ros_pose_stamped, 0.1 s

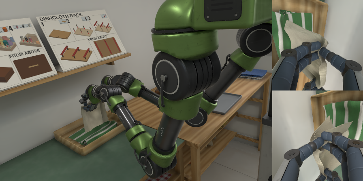R 750 54 219, 70 5 -71, -71 -5 -70, 0, tips 0 4 143, 12 15 144, -12 13 147. L 732 162 207, 70 6 -71, 71 7 70, 0, tips 0 11 142, 12 -2 144, -12 -1 145. Base. Camera -198 627 635, 71 -62 -35, -69 -72 -12
right_pose: {position: {x: 0.7504, y: 0.0537, z: 0.2188}, orientation: {x: -0.678, y: 0.630, z: -0.258, w: 0.278}}
right_gripper: {position: 0.0000}
right_thumb: {thumb_x: 0.0000, thumb_y: 0.0041, thumb_z: 0.1426}
right_index: {index_x: 0.0115, index_y: 0.0149, index_z: 0.1436}
right_middle: {middle_x: -0.0115, middle_y: 0.0135, middle_z: 0.1475}
left_pose: {position: {x: 0.7322, y: 0.1620, z: 0.2069}, orientation: {x: 0.623, y: 0.683, z: 0.281, w: 0.258}}
left_gripper: {position: 0.0000}
left_thumb: {thumb_x: 0.0000, thumb_y: 0.0106, thumb_z: 0.1424}
left_index: {index_x: 0.0115, index_y: -0.0020, index_z: 0.1444}
left_middle: {middle_x: -0.0115, middle_y: -0.0007, middle_z: 0.1452}
base: {forward: 0.0000, left: 0.0000, turn_left: 0.000}

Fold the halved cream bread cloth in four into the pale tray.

right_pose: {position: {x: 0.7827, y: 0.0511, z: 0.2139}, orientation: {x: -0.670, y: 0.623, z: -0.274, w: 0.296}}
right_thumb: {thumb_x: 0.0000, thumb_y: 0.0149, thumb_z: 0.1365}
right_index: {index_x: 0.0115, index_y: 0.0149, index_z: 0.1430}
right_middle: {middle_x: -0.0115, middle_y: -0.0039, middle_z: 0.1409}
left_pose: {position: {x: 0.7650, y: 0.1596, z: 0.2021}, orientation: {x: 0.618, y: 0.675, z: 0.296, w: 0.273}}
left_thumb: {thumb_x: 0.0000, thumb_y: 0.0006, thumb_z: 0.1381}
left_index: {index_x: 0.0115, index_y: 0.0052, index_z: 0.1410}
left_middle: {middle_x: -0.0115, middle_y: 0.0094, middle_z: 0.1400}
base: {forward: -0.0001, left: 0.0001, turn_left: 0.000}
